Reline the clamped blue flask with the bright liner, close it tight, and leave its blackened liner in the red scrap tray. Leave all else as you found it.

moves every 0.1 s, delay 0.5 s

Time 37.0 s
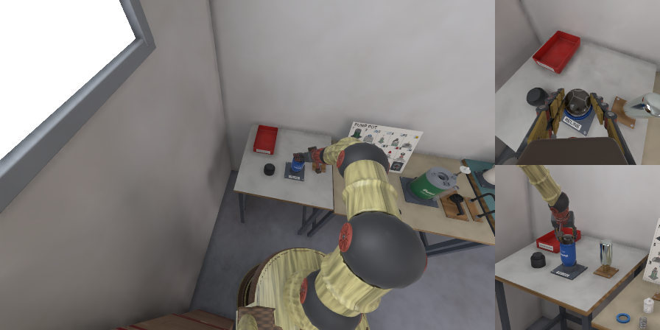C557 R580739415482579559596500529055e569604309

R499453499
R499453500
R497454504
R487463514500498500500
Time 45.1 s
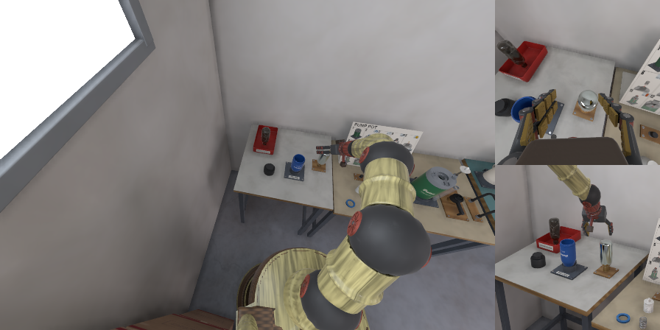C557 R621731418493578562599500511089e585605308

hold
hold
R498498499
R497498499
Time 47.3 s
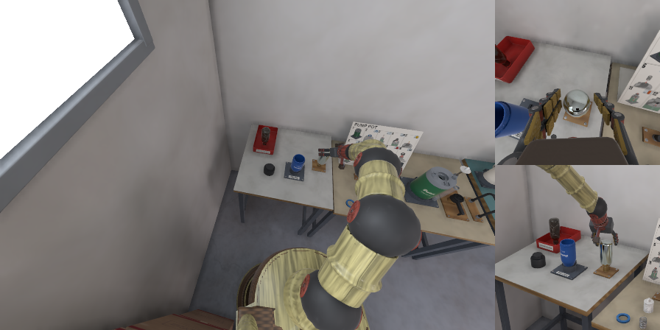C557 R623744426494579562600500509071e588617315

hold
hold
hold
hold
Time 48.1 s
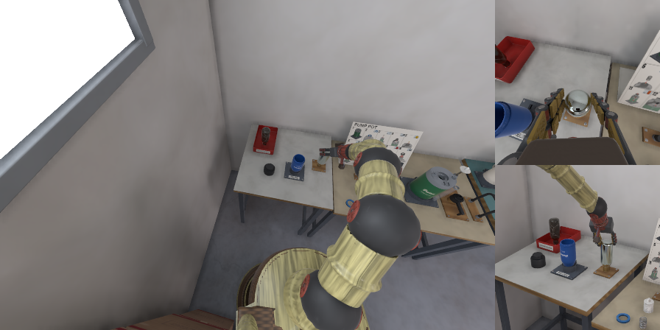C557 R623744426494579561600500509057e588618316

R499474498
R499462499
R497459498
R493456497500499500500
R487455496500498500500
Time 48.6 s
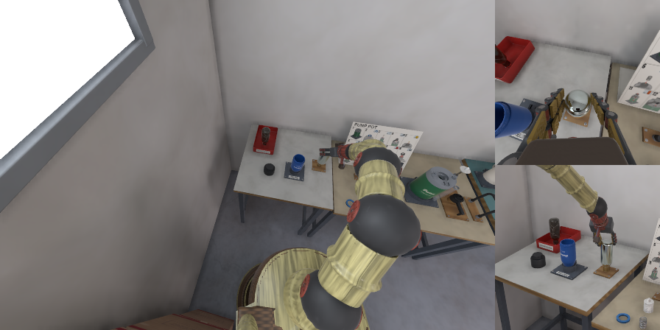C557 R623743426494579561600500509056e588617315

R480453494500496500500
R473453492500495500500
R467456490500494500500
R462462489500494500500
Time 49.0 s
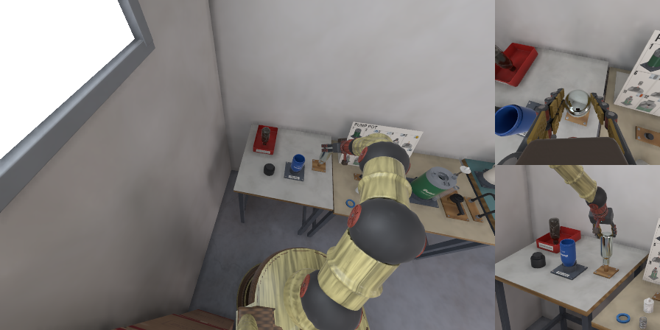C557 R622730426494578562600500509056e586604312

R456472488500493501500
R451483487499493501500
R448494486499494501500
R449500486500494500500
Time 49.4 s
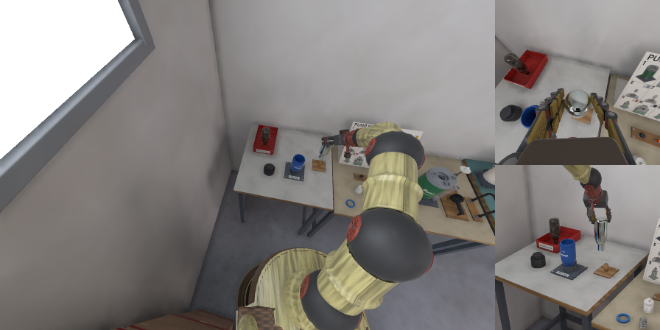C557 R612709423491578562599499516056e580589306

R456502488500495500500
R467501491500496500500
R482500494
R494500497500499501500
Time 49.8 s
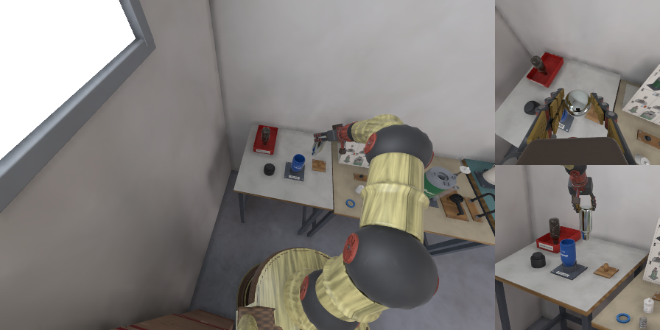C557 R594702419485579560597500524056e571581301

hold
hold
hold
hold
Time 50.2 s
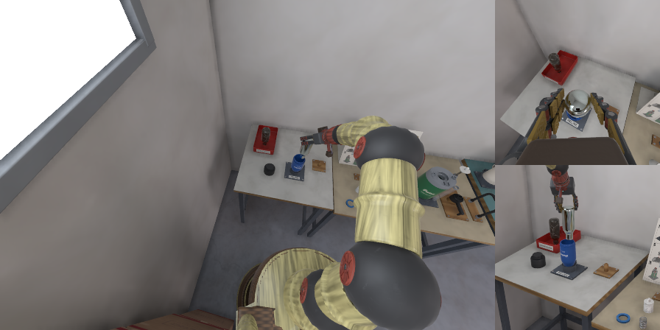C557 R580703416483579559596499529056e566580298

R500508498
R500519498
R500526498
R500524499
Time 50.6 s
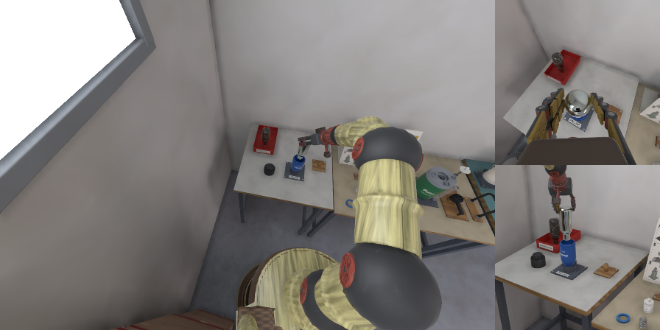C557 R580703416482579559596500529056e565580298

R500523499
R500521498
R499522498
R499525498
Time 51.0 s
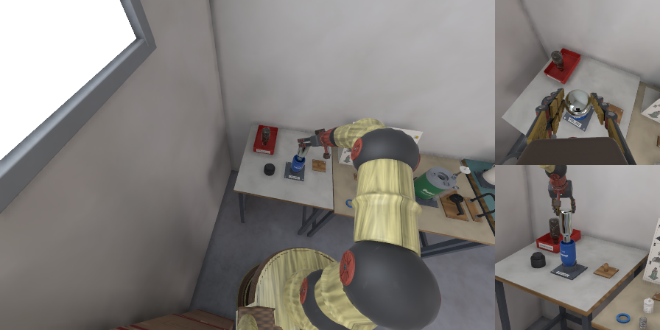C557 R580710416482579559596500530056e566585300

R499529499
R500530499
R500525499
R500520498
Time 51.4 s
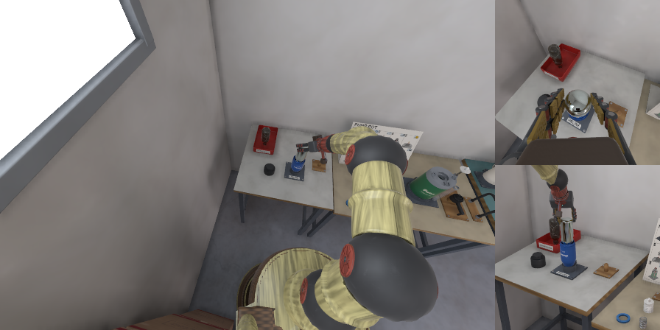C557 R580721416482579559596500529056e567593302

R500515498
R500513498
R500506499
hold
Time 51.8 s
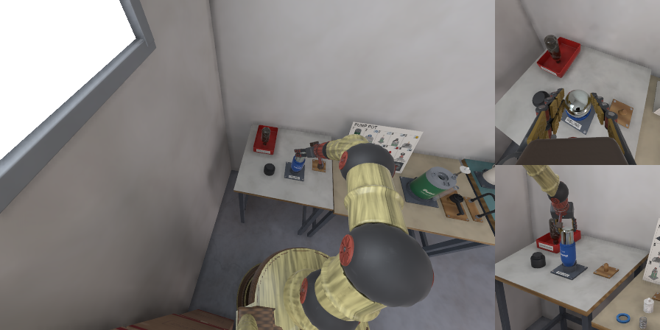C557 R580733416482579559596500530056e568603305

hold
R500501498500500500519
hold
hold
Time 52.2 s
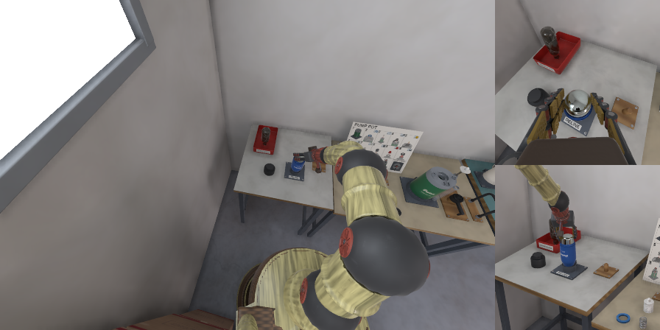C557 R580738416482578559596500529056e568608306

hold
hold
hold
hold
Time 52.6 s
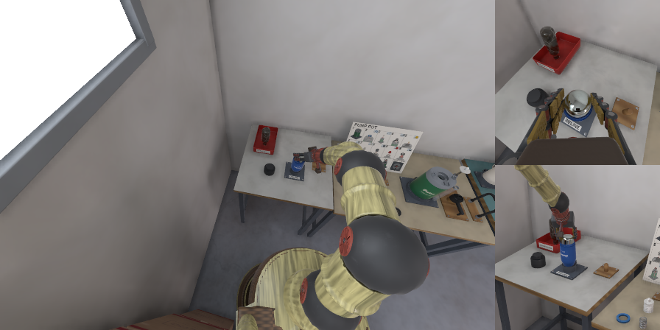C557 R580738416482578560596500529056e569608306

hold
hold
hold
hold
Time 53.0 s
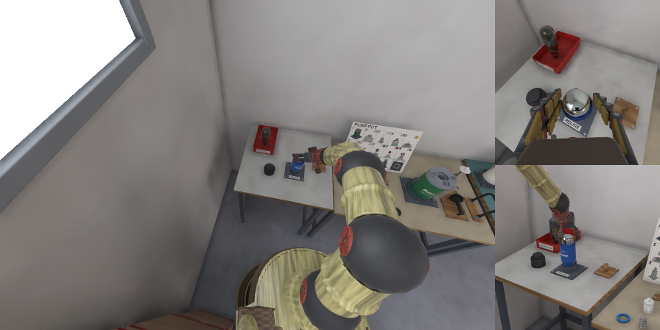C557 R580739416482578559596500529076e568608306

hold
hold
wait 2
R502488491
R502477483500500499506
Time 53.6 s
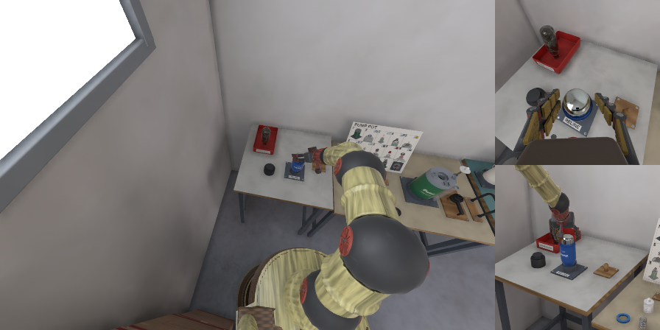C557 R580739416482578559596500529076e568608306

R491470482497496498500
R474474485492492497515
R458484497488489495500
R449495506487487493523
R447503511486486493500
R450506510486486493518
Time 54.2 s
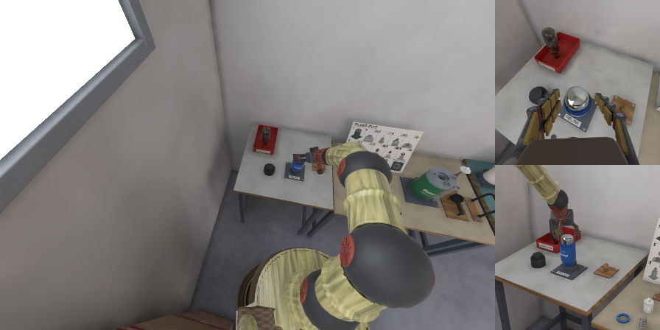C557 R579732411482579558595499531076e567601301

R456511507487487492500
R461517504488487491504
R469527503489486491500
R476536504489486491500
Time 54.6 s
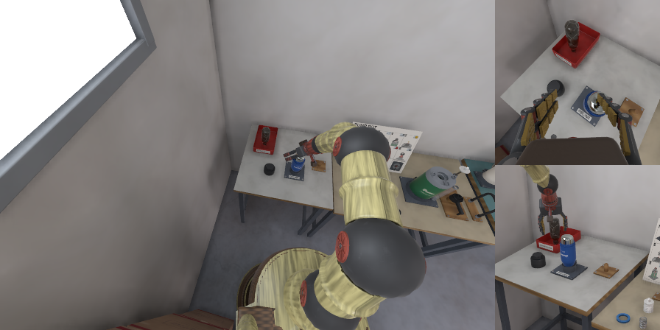C557 R558730413480591537587498549099e560590314

R481544503489487491500
R485547503490487491503
R489542501492489491500
R492532501495491493500
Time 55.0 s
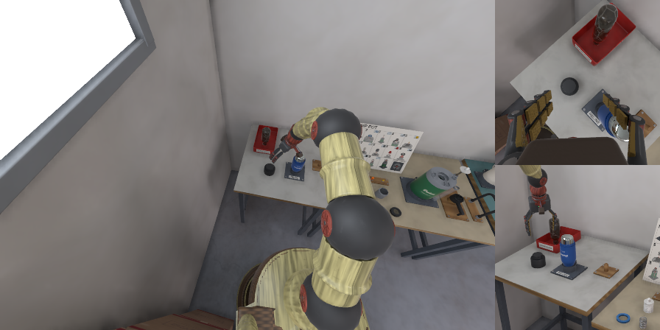C557 R545737415486597520577498564107e550594327

R495515500498495496500
hold
R501497498
hold
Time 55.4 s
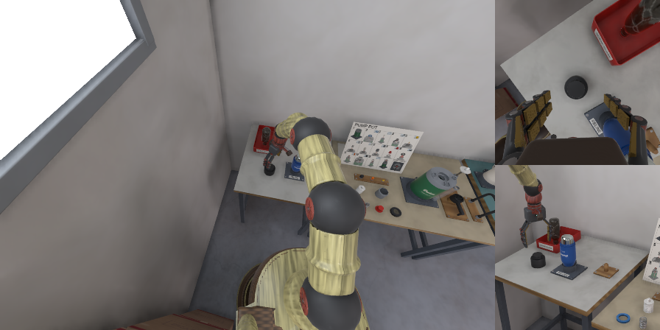C557 R538757416497600502564500577110e542613337

hold
hold
R501499500
R501499500
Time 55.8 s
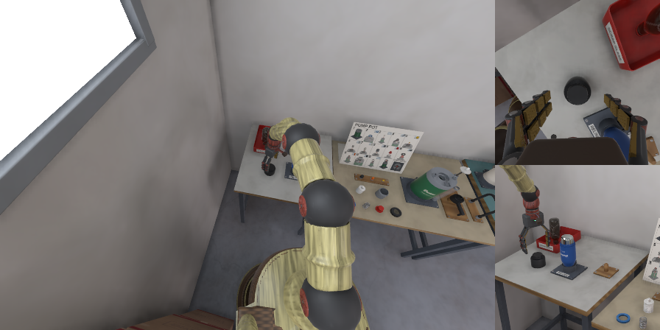C557 R537761416501600500560499580110e540618339

hold
R501498499
hold
hold
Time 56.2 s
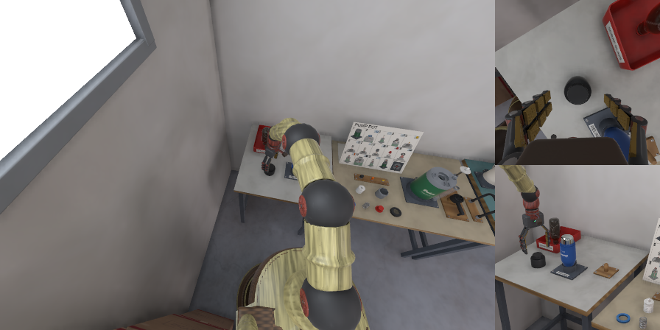C557 R536761417500600500560499580110e540618339

R501508499
R501520498500500500489
R501529498
R501529500500500501476
R501526500
R501521498
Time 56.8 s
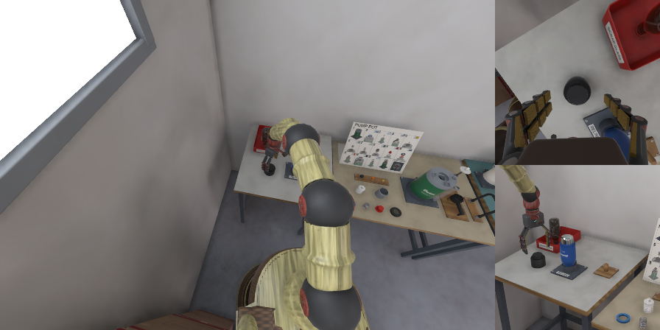C557 R536762417500600501560499580110e540619340

R501511498
hold
hold
R501498498500500500474
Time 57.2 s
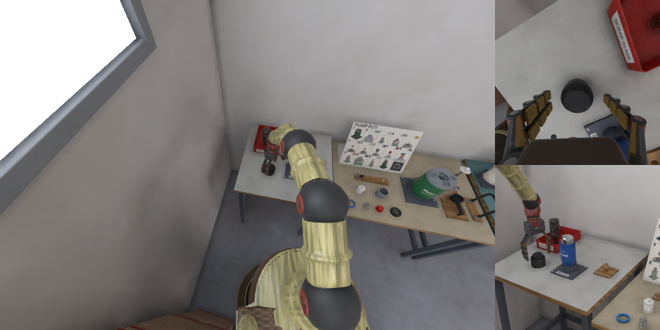C557 R537774417500600499561501580103e540630342

hold
hold
hold
hold
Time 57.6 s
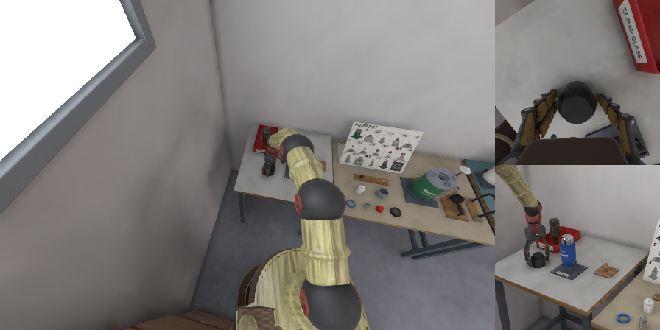C557 R537778417500600500560500580086e540633342

R501498499
hold
hold
hold
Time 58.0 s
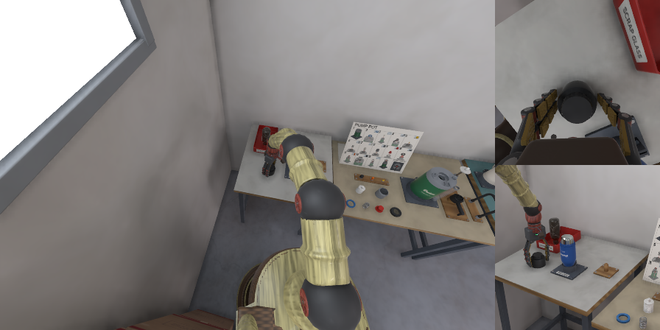C557 R537778417500600500560500580086e540633342

hold
hold
hold
hold
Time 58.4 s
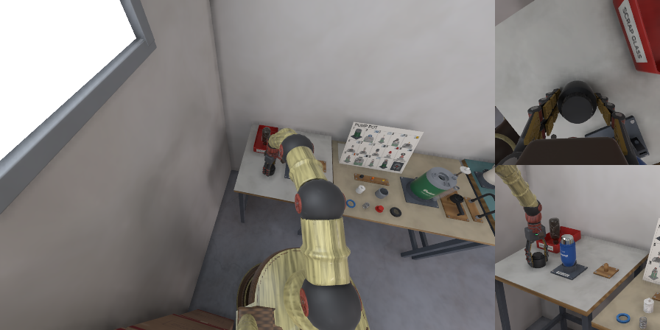C557 R537778417500600500560500580072e540633342

hold
R501498498
hold
R501498498
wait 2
R501485499500496500500
R502470498500491500500
R505453499501486500500
R509445498500484500500
R511440499499482500500
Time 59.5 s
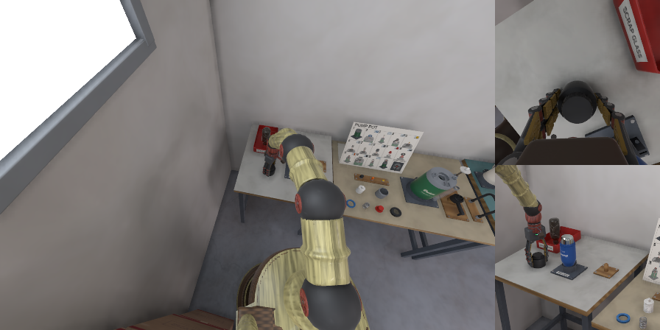C557 R537778416500600500560500580072e540633342

R512441499499482500500
R514443500499481500500
R517445499499481500500
R523451499499481500500
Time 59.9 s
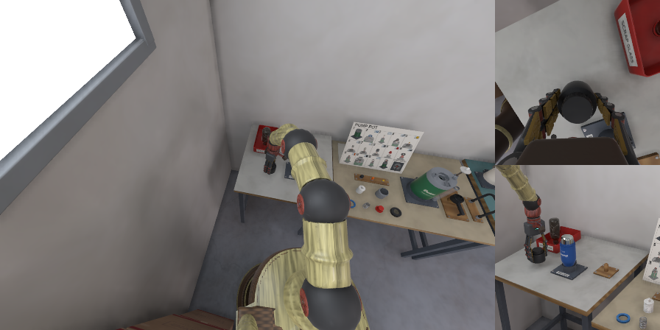C557 R538763416500600501545499589072e541618339

R530460498499480500500
R539472498499480500500
R546482499500481500500
R553493499500481500500
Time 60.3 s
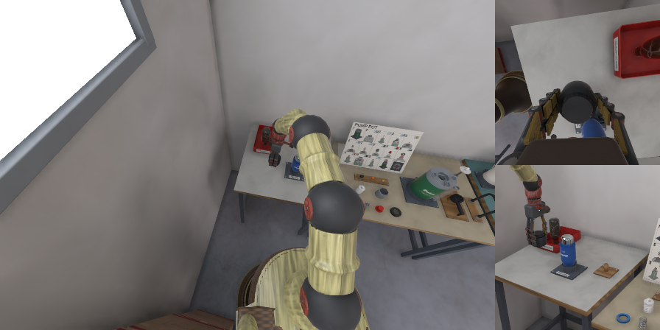C557 R543742416500600501523499597072e544601334

R555499499500482500500
R549503498500485500500
R538502498500488500500
R521500498500493499500
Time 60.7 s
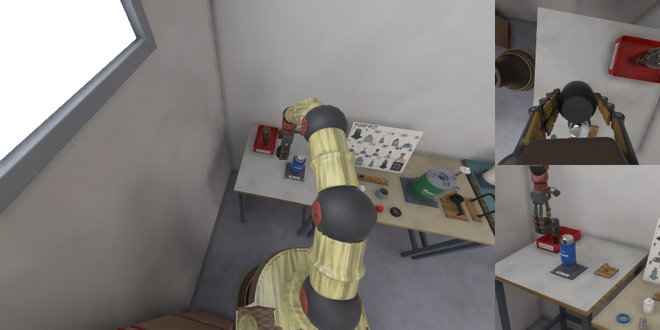C557 R558728416500600500492500600072e552594331

hold
hold
hold
hold
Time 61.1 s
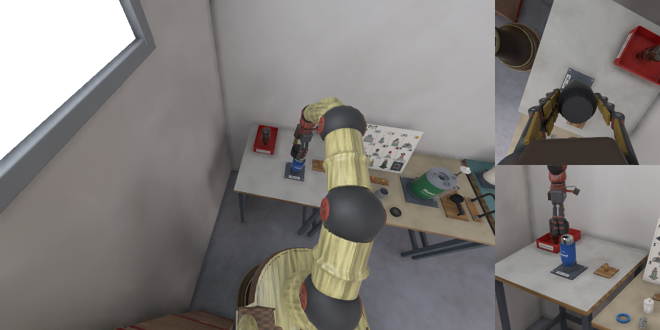C557 R578729416499600500469500595072e562596331

hold
R500498499
hold
hold
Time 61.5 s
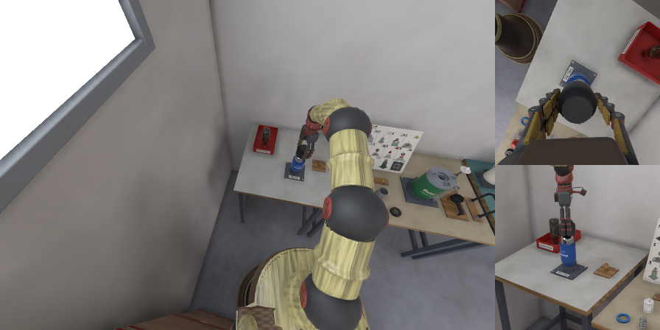C557 R580729416500600500467500595072e563596331

R498507499
R498517499
R498523499
R500520500
